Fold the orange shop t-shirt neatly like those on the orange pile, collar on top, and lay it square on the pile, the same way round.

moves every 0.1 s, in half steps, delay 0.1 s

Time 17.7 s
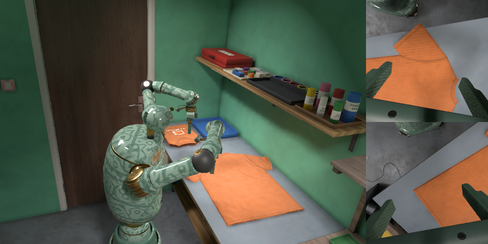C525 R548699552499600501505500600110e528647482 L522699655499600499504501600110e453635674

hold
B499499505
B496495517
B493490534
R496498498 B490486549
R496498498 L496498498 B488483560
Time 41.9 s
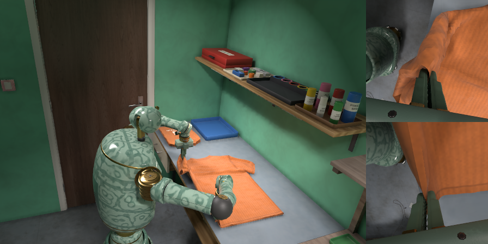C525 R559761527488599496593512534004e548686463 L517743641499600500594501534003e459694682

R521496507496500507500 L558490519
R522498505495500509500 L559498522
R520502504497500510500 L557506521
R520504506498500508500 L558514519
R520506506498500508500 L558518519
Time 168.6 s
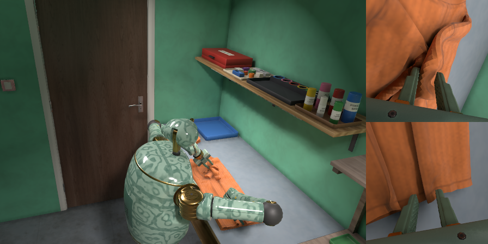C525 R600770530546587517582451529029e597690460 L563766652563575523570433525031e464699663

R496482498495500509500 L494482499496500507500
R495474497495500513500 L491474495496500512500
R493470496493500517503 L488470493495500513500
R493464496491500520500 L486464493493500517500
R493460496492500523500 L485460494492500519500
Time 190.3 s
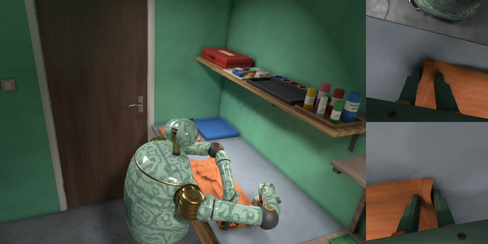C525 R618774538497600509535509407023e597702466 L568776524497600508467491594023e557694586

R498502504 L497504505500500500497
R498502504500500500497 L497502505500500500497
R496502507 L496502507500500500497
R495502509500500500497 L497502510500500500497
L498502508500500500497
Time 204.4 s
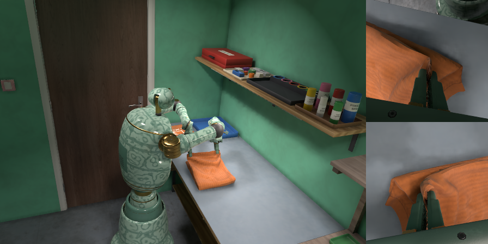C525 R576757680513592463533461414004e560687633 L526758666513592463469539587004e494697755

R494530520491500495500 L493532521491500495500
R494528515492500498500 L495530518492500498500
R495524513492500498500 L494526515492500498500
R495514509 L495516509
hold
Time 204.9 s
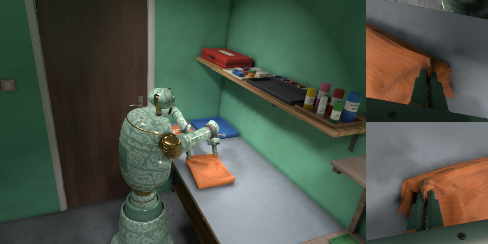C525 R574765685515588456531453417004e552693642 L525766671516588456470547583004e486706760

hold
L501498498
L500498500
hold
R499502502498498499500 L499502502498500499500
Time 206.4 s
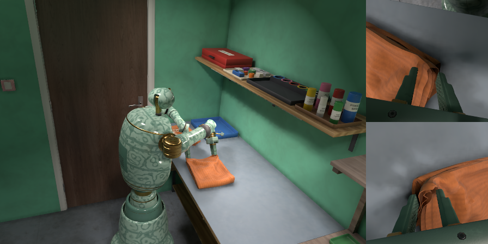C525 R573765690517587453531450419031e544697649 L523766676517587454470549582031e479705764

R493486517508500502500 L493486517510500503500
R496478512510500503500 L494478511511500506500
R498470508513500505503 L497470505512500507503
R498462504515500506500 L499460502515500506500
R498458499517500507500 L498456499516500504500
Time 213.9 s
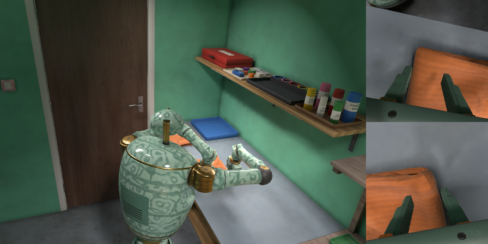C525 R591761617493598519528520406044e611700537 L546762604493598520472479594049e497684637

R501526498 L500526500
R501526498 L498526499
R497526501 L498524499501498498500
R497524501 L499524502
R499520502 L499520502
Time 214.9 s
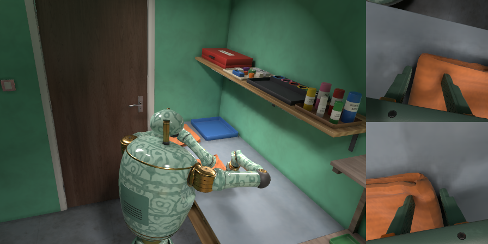C525 R591771618493598519528520406042e611705537 L546772604493598520471479593049e498691637

hold
L500500500
R500502500 L500502500
R500508500 L500508500
R498510499 L498510499
R497506501 L498508499
R497504501 L498504499
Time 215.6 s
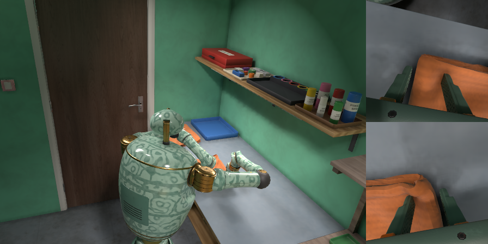C525 R591772618493598519528520406042e610706538 L546774604493598520471479594049e498693637

L499502502
R500502500 L499502502
L499502502
R498502499 L500502500
L498504499
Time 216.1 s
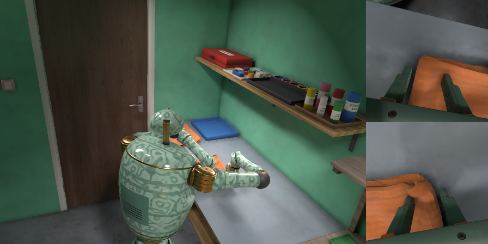C525 R591773618493598519528521406042e610706538 L546774604493598520471479594049e498693637

L498504499
R500500500
R500502500 L499502502
hold
hold
hold
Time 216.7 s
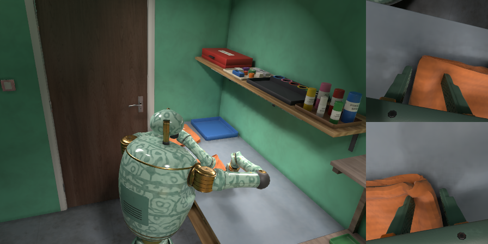C525 R591773618493598519528521406042e610706538 L545775604494598519471480594049e498693637

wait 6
R499500502500500500496 L499504502500500500496
R498502504 L498502504
R498502504 L496502507502500501496
R498500504 L496502507502500501496
R497500505 L496502507500500500496
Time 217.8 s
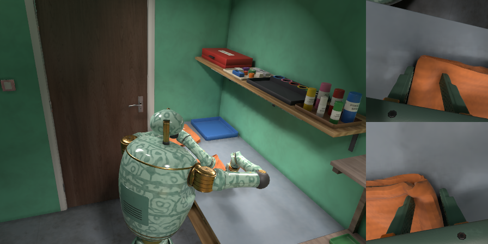C525 R591774619493598519528521406042e610707539 L545775605493598520472479594041e497694638

R497500505 L496500507500500500496
R497500505500500500496 L496500507500500500496
R497500505 L496502507500500500496
R497502505500500500496 L496502507500500500496
R497502505 L496500507502500501496
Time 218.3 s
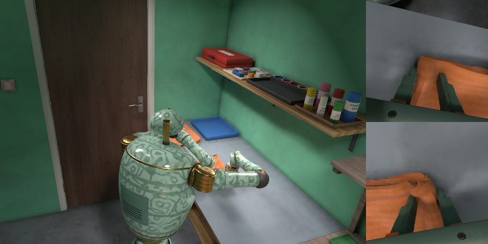C525 R590774620493598520528521406030e610707540 L545775607494598519472480594032e496694639

R497502505500500500496 L496500507502500501496
R497500505 L498502508500500500496
R497502505498500499496 L496502507500500500496
R497502505 L496502507500500500496
R497502505500500500496 L497502510500500500496
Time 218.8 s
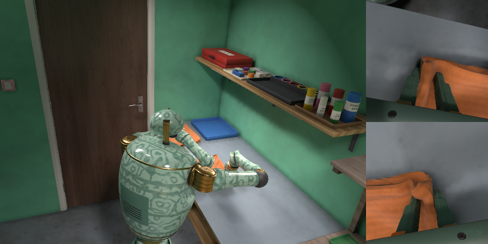C525 R590774621493598519528520406023e609707542 L544775608494598520472479594023e495693640

R496502512 L496502512500500500496
R495502513500500500496 L495502513500500500496
R497500510 L494502511499498502496
R500502504500500500496 L497502505500498500496
L499502502502500501496
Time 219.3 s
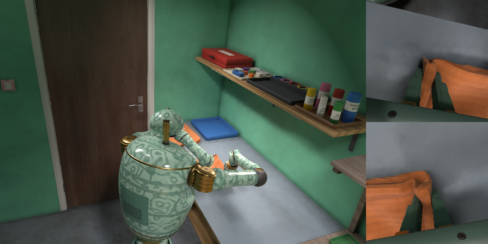C525 R589773623493598519528520406014e608707543 L543775610494598519471480594015e494693642

R500504500500500500496
L501502503500500500496
R502504501501500498497
L499504502500500500497
R500504500500500500500 L499504502
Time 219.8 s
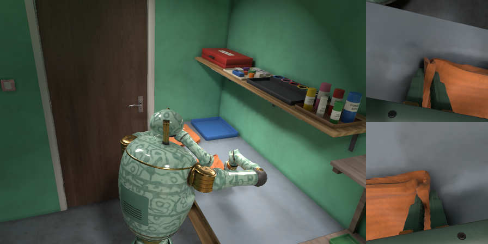C525 R589773623493598519528521406010e608707543 L543774610493598520472479594011e494693641

L501504503500500500497
R502502501500500500497 L501500503
R501492503 L501492503
R500482504 L498482504
R497474505 L497474505500498500497
R497468505 L497468505
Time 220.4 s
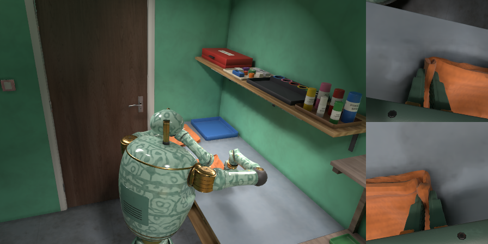C525 R589771624493598519528521406008e609705544 L543772611493598520472479594008e493690642

R496462507500498500500 L497464505
R496460507 L495462504
R495458509 L494458506
R495460509 L494458506
R494458511 L495456509
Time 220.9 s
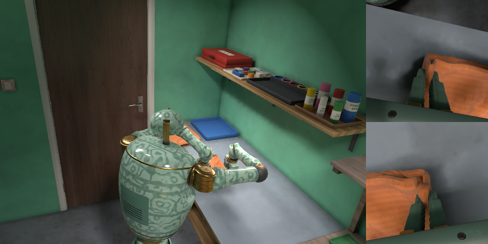C525 R588760626493598519529521406008e608700546 L542762613493598520471479593008e491683644

R493458512 L495458509
R495456513501498498500 L494458508
R493458512 L493458510502498501500
R493462512 L494460511
R495464513 L494462511
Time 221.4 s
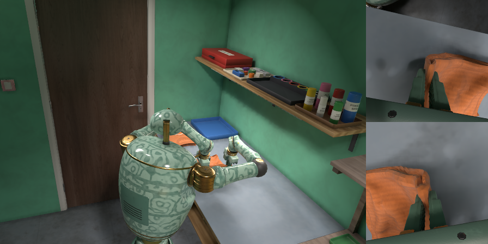C525 R586749629493598519530521407008e607694549 L541750616493598520470479593008e487674644

R496466512 L494466511
R494468511500498500500 L493468510
R494470511 L494470508
R495476509 L494478506500498500500
R497486505 L498488504
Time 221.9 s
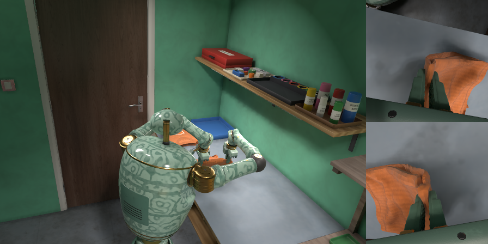C525 R585741633493598519530520407008e606690552 L540742618493598520470479593008e484669645

hold
L498498499
hold
hold
hold
hold
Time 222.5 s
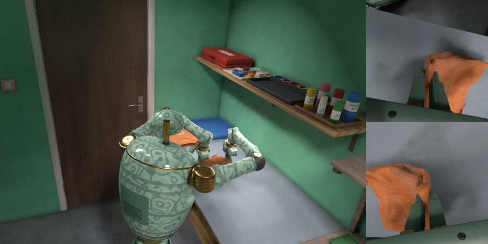C525 R585740633493598519530521407008e605690552 L539741619492598520469479593008e484669645

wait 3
R498488504 L497488501
R496476507 L495476504
R494466508 L494468508498500499500
R495464509 L495464509
R494464511 L495462509e484486505
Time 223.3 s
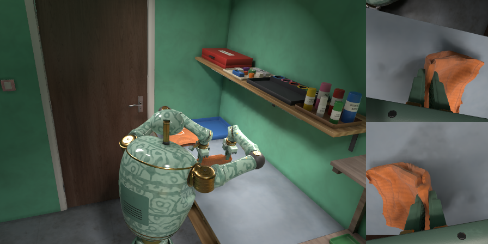C525 R584735635493598519530521407008e604686554 L539736620493598519469480593008e481665646

R494460511499498497500 L494460511
R493458512 L493460510
R493456512 L493456510498498499500
R493454512 L492454511
R493452514 L492452511
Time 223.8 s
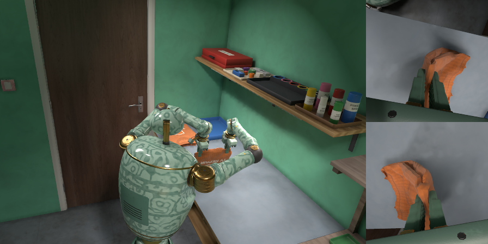C525 R583724638493598519531520407008e601679558 L537725623493598518469480593008e476660646

R493452514498500499500 L492452511
R493450514 L492450511500500500500
R493450514 L492450511498500499500
R493450514501498498500 L492450511
R493450514 L492452511
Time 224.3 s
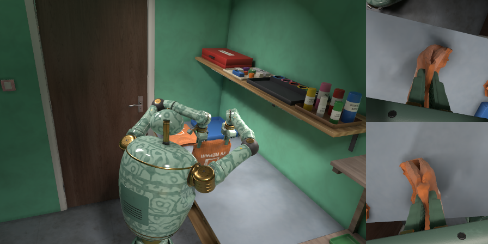C525 R581711642493598518531519407008e595671563 L536712627494598517468481593008e471653645

R493452512 L493452512500498500500
R493454512498500499500 L493454512
R495456513 L492456511
R493458512 L492458511500500500500
R494460511501498498500 L493460510498500499500
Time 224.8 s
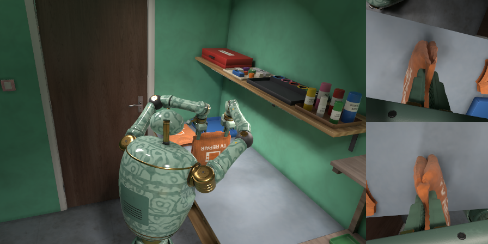C525 R579699646494598517532518407008e587664568 L534700631494598517468482593008e467647643

R494462511 L494462508
R494464511 L494464508
R495468509 L494468508e494496499
R496472507498500499500 L494474506e496502503
R498482504 L498484504
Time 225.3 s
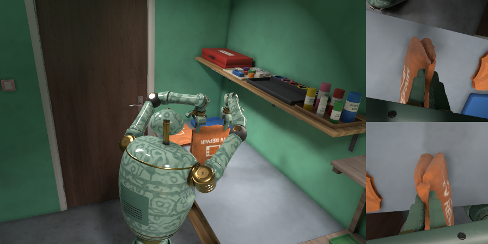C525 R578689649494598517533518407008e579659572 L533690633494598516467483593008e465645642

R499494502
hold
L499500497
hold
hold
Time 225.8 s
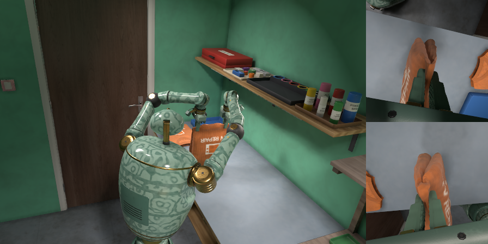C525 R578688650494599516533517407008e578659573 L533689634494598516467482593008e466645641

hold
hold
hold
hold
hold
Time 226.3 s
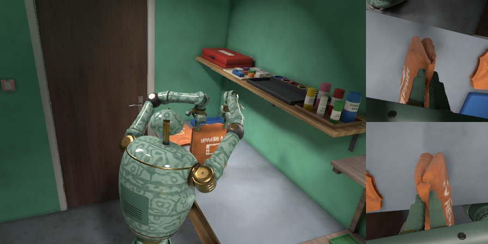C525 R578688650494599516533517407008e578659573 L533689634494598516467482593008e466645641

hold
hold
hold
hold
hold
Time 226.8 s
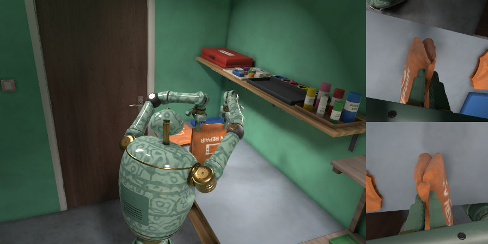C525 R578688650494599516533517407008e578659573 L533689634494598516467482593008e465645641

hold
hold
hold
hold
R501500498 L498500499
Re504496497 Le499500506
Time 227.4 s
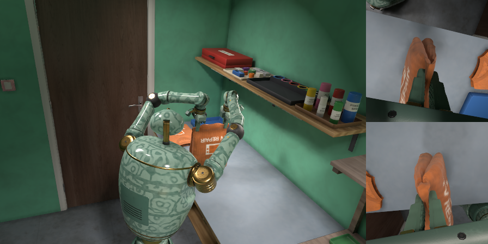C525 R578688650494599516533517407008e578659573 L532689634494598516467482593008e465645641

R500500500e503490495 Le499494506
R498498499e501484494 Le497488505
Re503486495 L499500497500498500500e498488504
Re503486495 Le499488502
R500498500e500488496 L500500500e496488503
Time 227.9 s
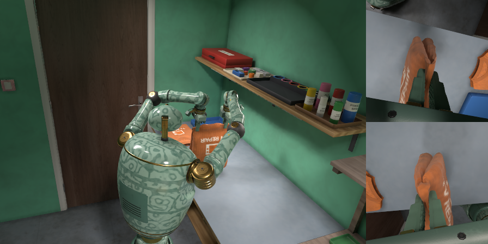C525 R578688649494598516533517407008e578655571 L533689634494598516467483593008e466642643

Re500492496 L498498499e496492503
Le497498501
hold
hold
R499496497
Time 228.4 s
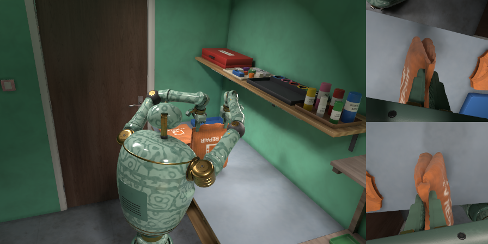C525 R578688650494599516533517407008e578654571 L533690634494598516467483593008e465641643

hold
hold
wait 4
B501501500
B502503500
B504507500
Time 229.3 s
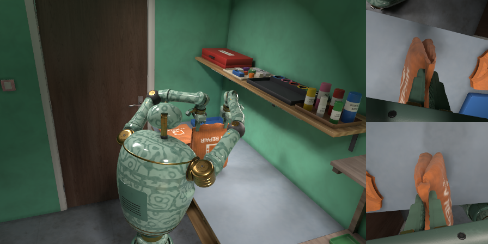C525 R578688650494598516533517407008e578654572 L532689634494598516467482593008e465641643

B507511500
B510514500
B512517500
B514520500
B515523500
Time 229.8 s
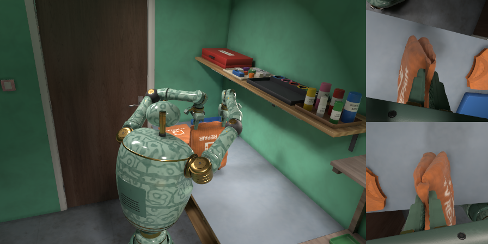C525 R575688658494598516533517407008e575654581 L530689642494598516467482593008e462641653

B517526500
B518528500
B520530500
B521531500
B522532500
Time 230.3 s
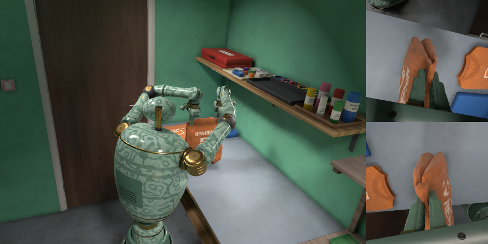C525 R568688675494598516533517407008e568654598 L523689659494598516467482593008e455641670

B522533500
B523534500
B523534500
B523534500
B522534500
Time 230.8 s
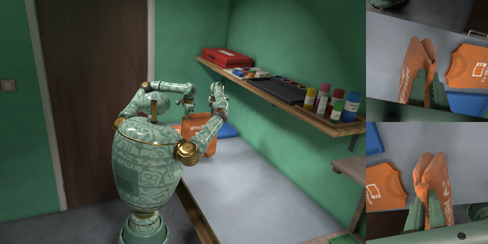C525 R561688695494599516533517407008e560654619 L515689680494598516467483593008e447641691

B521533500
B521531500
B520529500
B518527499
B517525499
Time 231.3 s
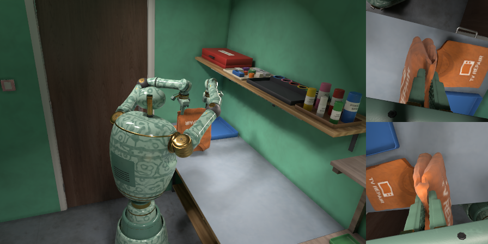C525 R553688715494599516533517407008e553654638 L508689699494598516467483593008e441641709

B515523500
B513520501
B511517500
B509513500
B507510500
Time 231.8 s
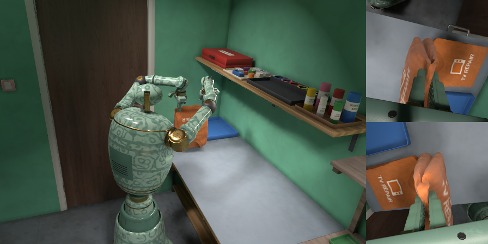C525 R549688727494599516533517407008e549654649 L503689711494598516467483593008e436641721

B505507500
hold
hold
hold
hold
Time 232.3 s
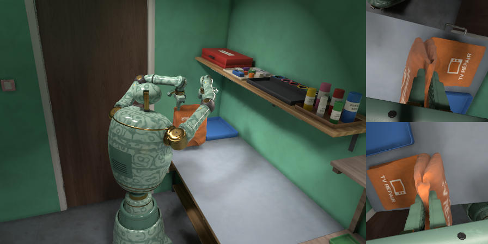C525 R548688730494599516533517407008e548654651 L503689714494598516467483593008e435641723

hold
hold
hold
hold
hold
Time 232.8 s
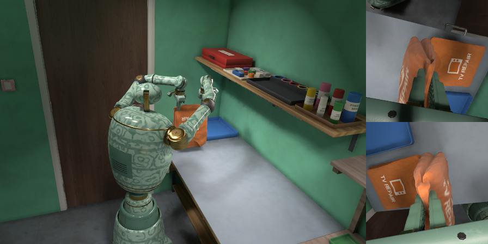C525 R548688730494599516533517407008e548654651 L503689714494598516467483593008e436641723

hold
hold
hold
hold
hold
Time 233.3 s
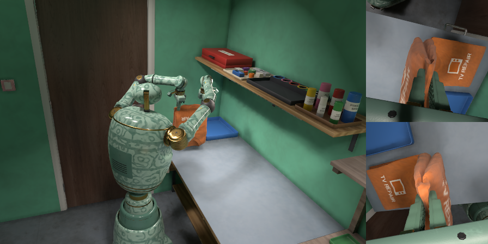C525 R548688730494599516533517407008e548654651 L503689714494598516467483593008e436641723

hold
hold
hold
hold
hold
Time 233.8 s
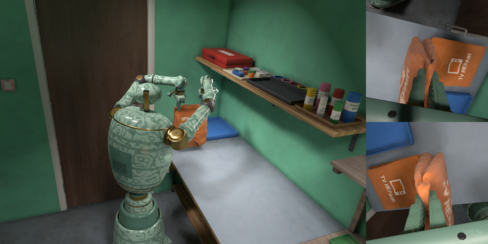C525 R548688730494599516533517407008e548654651 L503689714494598516467483593008e436641723

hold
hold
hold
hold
R500498496 L500498496 B501501500
R502498492 L502498492 B502502501
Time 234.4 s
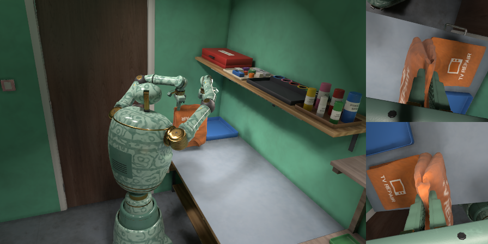C525 R548688729494599516533517407008e549654651 L503689714494598516467483593008e436641723

R504498488 L503500490 B503502503
R507498483500502500500 L505500487500502500500 B504503504
R510498476 L508498481 B505504505
R512498473500502500500 L509498475500502500500 B506506506
R511498470500504500500 L511498472500504500500 B507507508
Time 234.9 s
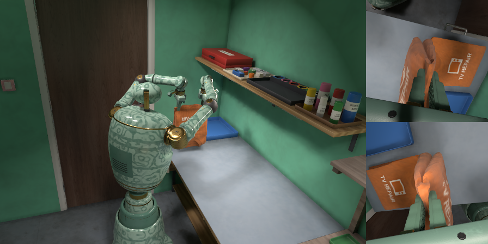C525 R548688729494598516533517407008e553654651 L503689713494598516467482593008e436640724

R513498466 L511498470500504500500 B508507508
R516500461500504500500 L512498468500504500500 B509508509
R519500456500504500500 L515498463500504500500 B511509510
R517498455500504500500 L515500463500504500500 B511509511
R517498455500504500500 L516500461500504500500 B511509511
